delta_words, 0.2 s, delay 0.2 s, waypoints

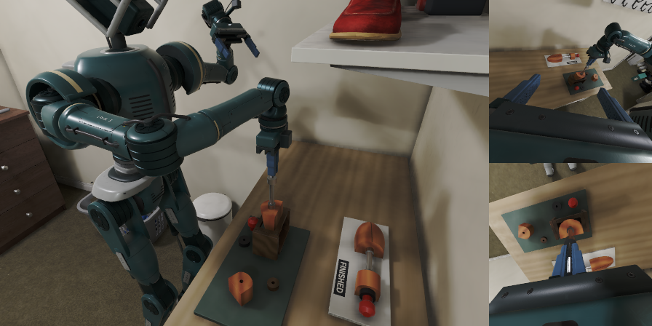R 65 411 651, 2 100 -1, 41 0 91, 7. L -13 177 994, 47 56 -68, -78 -10 -62, 110. Base. Camera 686, -1 51 86, 100 3 0

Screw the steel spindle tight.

R right 1 tipaway 2 cw 51 close 7 B500500500
